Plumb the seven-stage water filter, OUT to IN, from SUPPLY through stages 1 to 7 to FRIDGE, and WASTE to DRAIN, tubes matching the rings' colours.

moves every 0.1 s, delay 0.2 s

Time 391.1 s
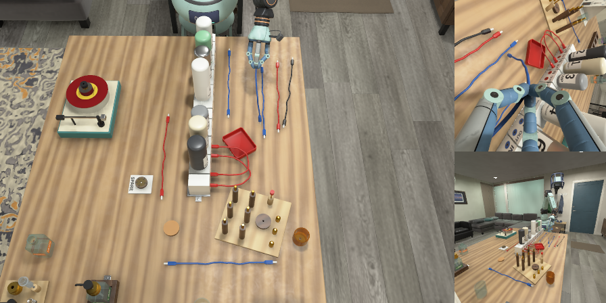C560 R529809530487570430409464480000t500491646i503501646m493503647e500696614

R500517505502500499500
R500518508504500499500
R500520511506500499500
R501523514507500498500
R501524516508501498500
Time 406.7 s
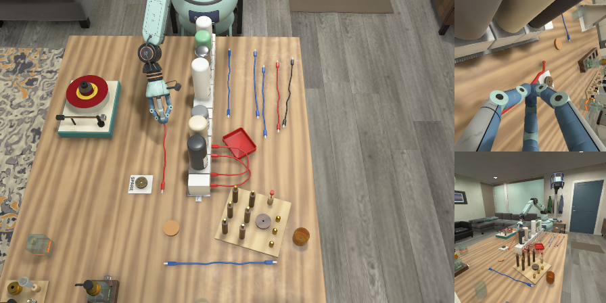C560 R440821474516568429422465449000t500494648i504503649m494505648e450725583

R513451508493502497500
R515452516492504497500
R515455522492504498500
R516455525492504498500
R516456525492505498500t500525483i469481472m530481474
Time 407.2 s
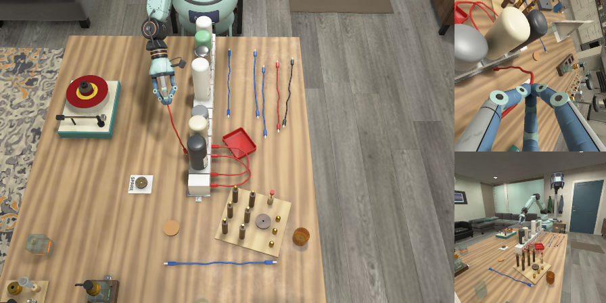C560 R447795478515557420418462458000t500494648i504503649m494505648e455708595

R516455525492505498500t500528480i465479467m534479469
R516455525492505498500i466479467
R516456525491505498500t500522486i472483477m527483478
R516455525491505498500t500521486i473484478m526484479
R516455524492504499500t500523485i471482476m528482477
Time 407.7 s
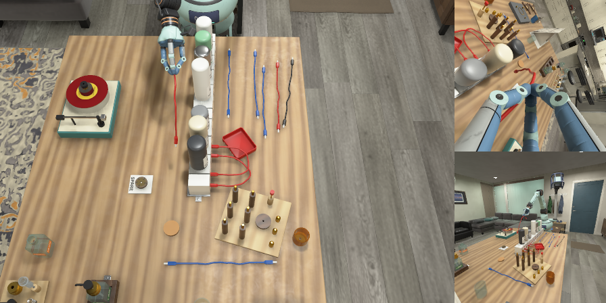C560 R455769492509544411413459472000t500494648i504503648m494505648e464691614

R517454525492504499500i472483476
R518457525492504499500t500521486i473484478m526484479
R520462525493504499500
R525471524496503499500
R532482524m526484480
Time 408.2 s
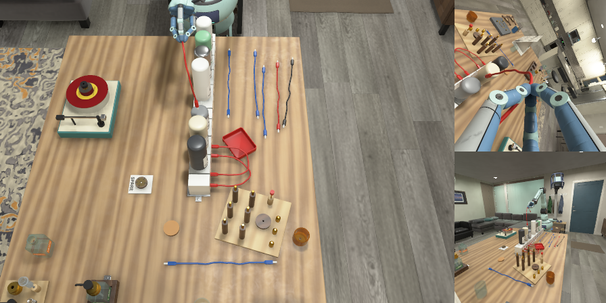C560 R464745505502529404411458485000t500494648i504503649m494504648e470681637

R539493523502499500500
R545502524504497501500
R546508523506497501500t500524485i471483475m528483477
R544512521507497500500t500527482i467481470m532481472
R540520517508497501500t500530478i464479464m536479466
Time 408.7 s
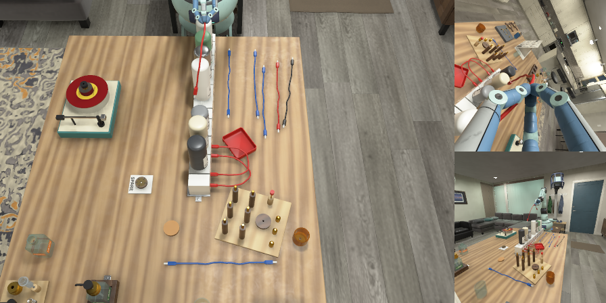C560 R484740519502531405411457484000t500494648i504503649m494504648e471678653

R536528514509497502500t500533475i461477458m539477460
R530537509510497502500m538477461
R527544506512498502500t500528481i466480468m533480470
R525547504512498502500t500522486i473484477m527484479
R524547504511498502500t500523485i471483476m528483477
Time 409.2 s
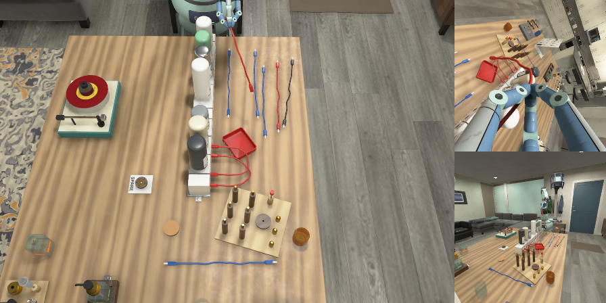C560 R504755527505546412413458473000t500494648i504503648m494504648e471678651

R521544503511498502500
R519542503510498502500i472483477m528483478
R514536502507499501500t500522487i473484478m526484480
R509529502504499501500
R505524501502499500500
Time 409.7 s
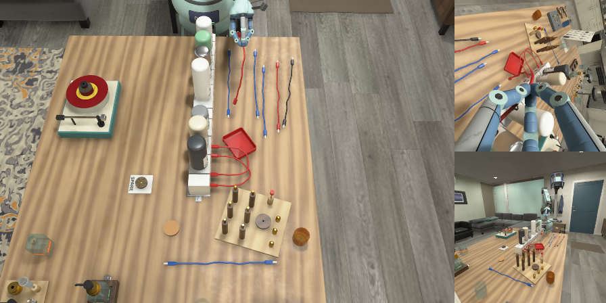C560 R516779529505563422416461463000t500494648i504503649m494504648e479682636

R501521501
R500520500
R500519500
R500520504501500500500
R500524510502500500500
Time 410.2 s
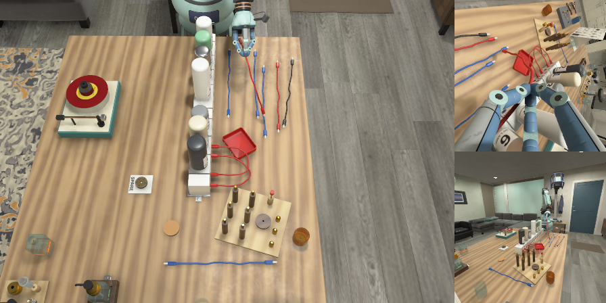C560 R518792530506565424416462461000t500494648i504503649m494504648e484685627

R500528518503500501500
R501533526504500501500
R501537533505500500500
R501539536506500500500
R500539537506500500500
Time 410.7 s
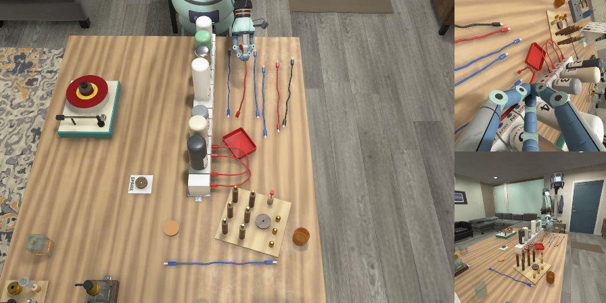C560 R518807539505569428416463459000t500494648i504503649m494504648e488688621

R501538537506500501500
R501539537507500501500
R501538534506500500500
R500536530505500500500
R500533526
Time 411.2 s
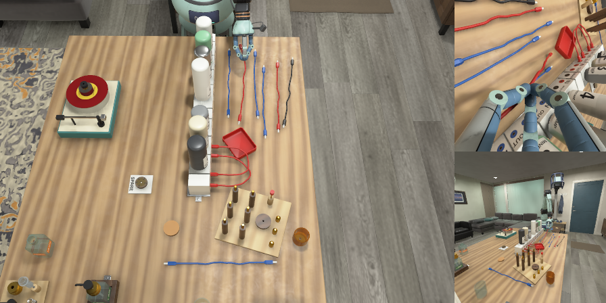C560 R518828559504576436417467456000t500494648i504503649m494504648e497695614

R500530520502500500500
R501527516
R501526514
R500526514
R500526514
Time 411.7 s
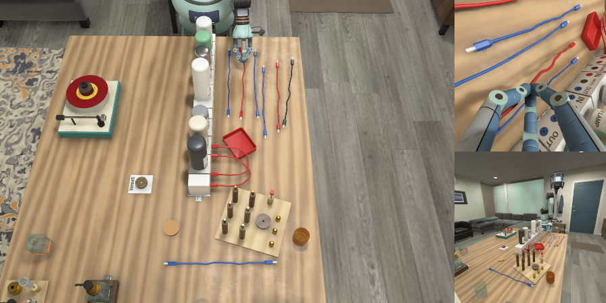C560 R518845571504579439417469454000t500494648i504503649m494504648e509707605

R500525513
R500522512
R500518510
R501512507
R501507504
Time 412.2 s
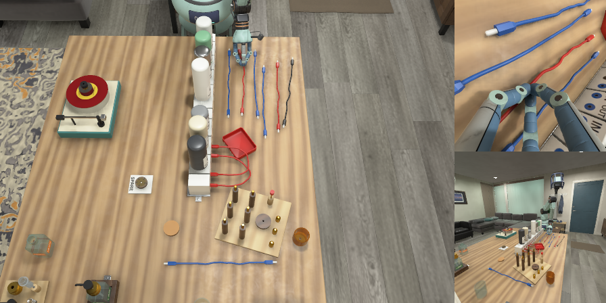C560 R518858578504579439417469454000t500494648i504503649m494504648e520722599

hold
Rt500523485i471483475m528483477
Rt500527482i467480470m532481472
Rt500530478i464478464m536479466
R500500500500500500500t500533474i461477457m539477459
Rm539477460
Ri461477458
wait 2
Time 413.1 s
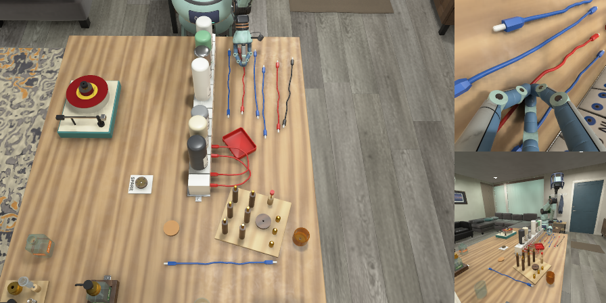C560 R518861580504579438417469454000t500494648i504503648m494504648e524727598

Rt500524482i470482470m530482471
Rt500499494i495497490m506496490
Rt500477499i520511498m482510498
Rt500477499i525514499m476514499
Rt500473501m475514502
Rt500479502m486508502
Rt500481503m489504502
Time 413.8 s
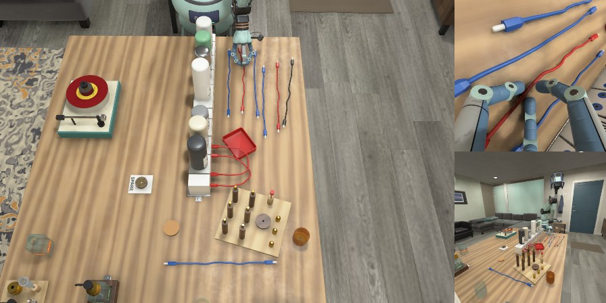C560 R518860579504579438417469455028t500480644i520512646m481512645e523727598

Rt500483503m491503502
Rt500483503m490503502
Rt500483504m490503502
Rt500491503i498499499m497500501
R500503501t500500502i492496498m505495499
R500498500t500506500i486492495m512491496
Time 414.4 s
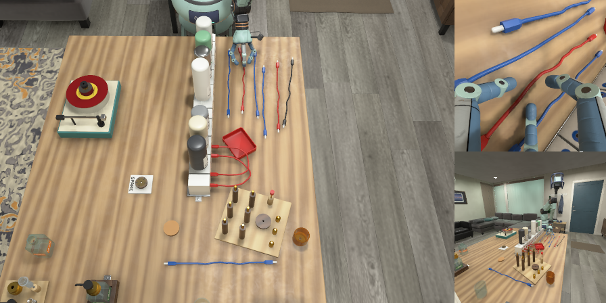C560 R518860579505578438416469455049t500469644i529517646m473517645e523726598

R501493498t500509499i484491495m515490495
R505484491t500496502i506504502m494503502
R510478484
R515474476
R519471470
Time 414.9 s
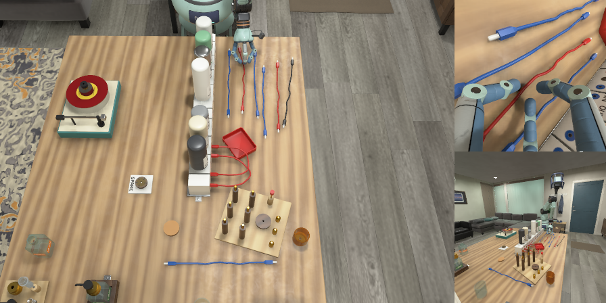C560 R520855577504579438417469454033t500472645i520511644m481511644e521721600

R518468467
R515465467i501500500
R510461470
R505457473
R499455478
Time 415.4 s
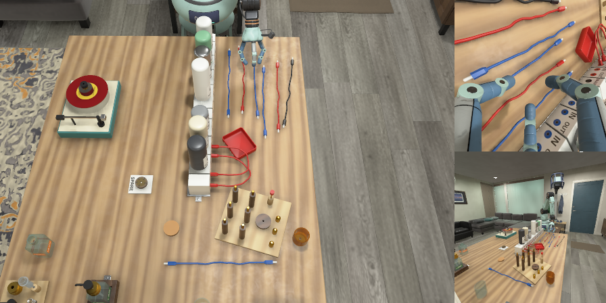C560 R529838561504579439417469454051t500466647i529517646m471517646e510705608

R494454482
R487455490
R482456499500500501500
R481462505
R482470508
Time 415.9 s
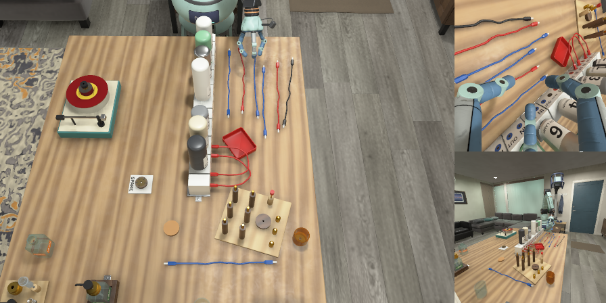C560 R526813551505579439417469454051t500466647i529517646m471517646e494690621

R486479507
R491488505
R496495502
hold
hold
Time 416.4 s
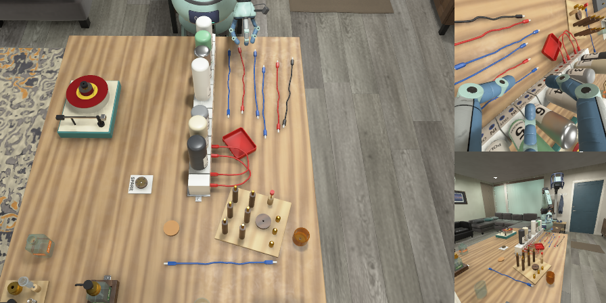C560 R518801555504579439417469454051t500466647i529517646m471517646e482682635

hold
B499502500
B497506500
B495511500
B493516500
B491520500
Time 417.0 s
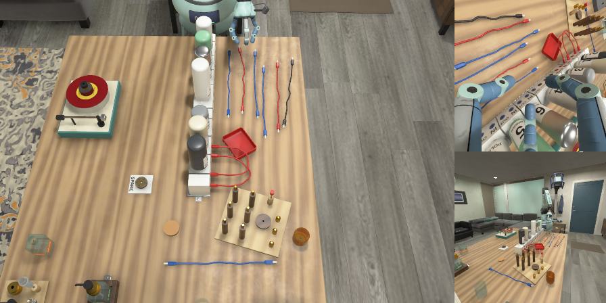C560 R519801555504579439417469454051t500466647i529517646m471517646e483682636

B489525500
B488529499
B487531499
B486533500
B484535500
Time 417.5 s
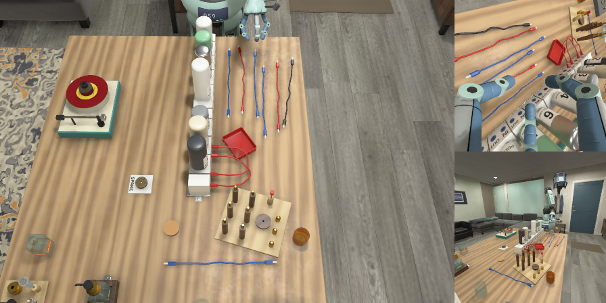C560 R531801560504579439417469454051t500466647i529517646m471517646e495682641

B484536500
B484537499
B484537499
B484537500
B485534500
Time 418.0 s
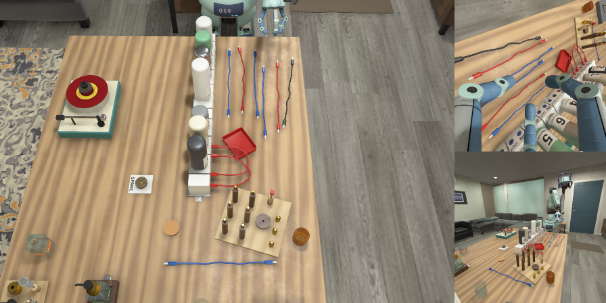C560 R550801569504579439417469454051t500466647i529517646m471517646e514682649

B486531500
B488528500
B489524500
B491521499
B493517499
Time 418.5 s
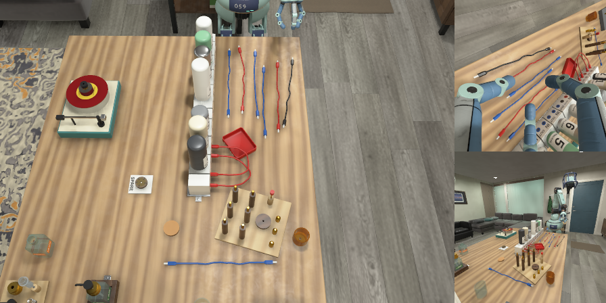C560 R568801577504579439417469455051t500466647i529517646m471517646e532682657

B495512500
B497507500
hold
B499503500
B498508500
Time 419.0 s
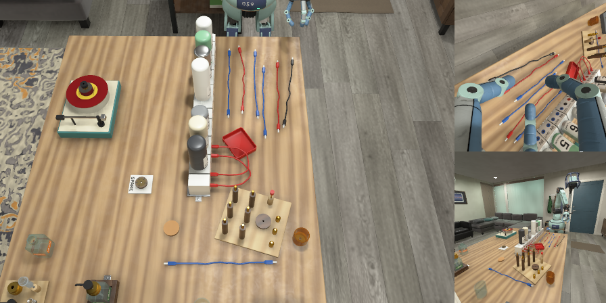C560 R576801580504579439417469455051t500466647i529517646m471517646e540682660

B497514500
B496519500
B495522500
B494526500
B493529500
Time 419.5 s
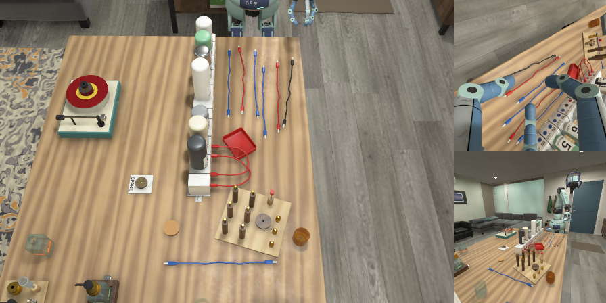C560 R581801581504579439417469455051t500466647i529517646m471517646e545682661

B493532500
B493535499
B492537499
R501500500 B492536500
B492536500
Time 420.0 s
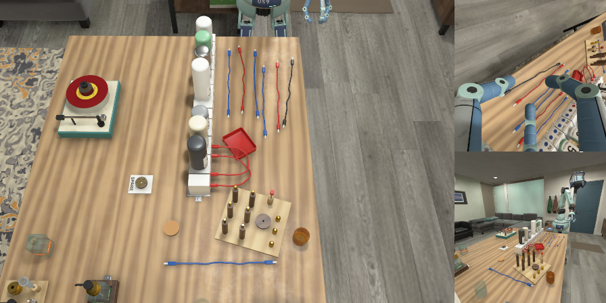C560 R597801584504579439416469455051t500466647i529517646m471517646e562682665

B492536500
B492535500
B493533499
B493530499
B494527500
